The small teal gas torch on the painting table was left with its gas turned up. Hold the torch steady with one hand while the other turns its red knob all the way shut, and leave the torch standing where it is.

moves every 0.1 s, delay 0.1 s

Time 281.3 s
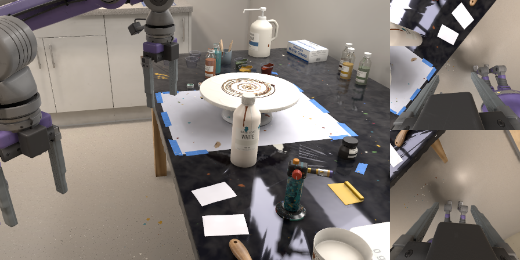C528 R441589360500600500446500416080e342548373 L481585456500600500446500416080e381543452

hold
R500498500 L500498500
R500493500e500494500 L500493500e500494500
R500487500e499486501 L500487500e499486501
R500482500e498480501 L500482500e498480501
R500479500e500479501 L500478500e499479501
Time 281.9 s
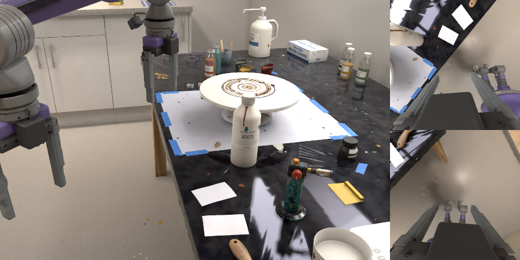C528 R441585361500600500446500416080e342545373 L481581456500600500446500416080e381540452

R500474500e502480500 L500474500e501480501
R501474500e502481500 L500475500e501480501
R501477500e501480500 L501478499e500480500
R500480499e499478500 L501480499e500479500
R500480499e498478500 L500479500e499479500
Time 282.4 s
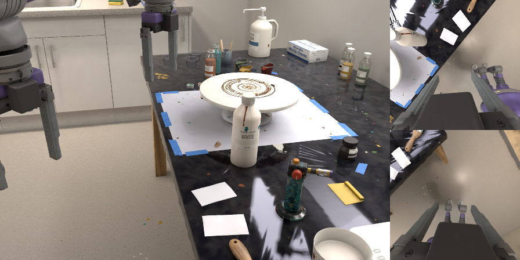C528 R441571361501600500446500416080e343534374 L481568456500600500446500416080e382529452

R500478500e499478500 L500478500e499479500
R500478500e499477500 L501478500e499478499
R501479500e498475499 L501479500e499477499
R501479499e497474499 L500479499e497475499
R500478499e497473499 L500478499e497475499
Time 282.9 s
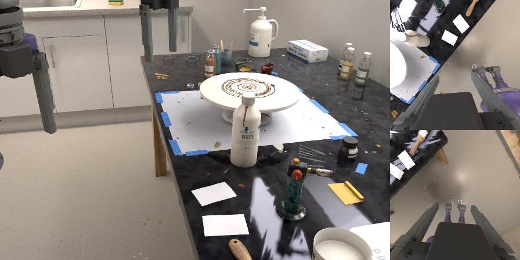C528 R441560360500600500446500416080e343522373 L481556456500600500446500416080e382517452

R500478500e496472499 L500478500e498474498
R501478500e496471499 L500479500e497473498
R501478500e496470499 L501479500e496472498
R500481500e494469499 L501481500e496472497
R499487500e492468499 L500486500e494471497
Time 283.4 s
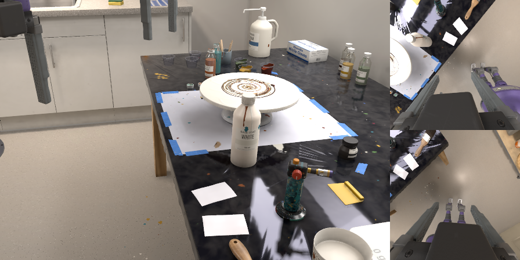C528 R441547360501600500446500416080e341507373 L482544456500600500446500416080e381503451

R499494501e494478499 L498493501e494480498
R499499501 L498499501
R499502501 L499502501
hold
hold
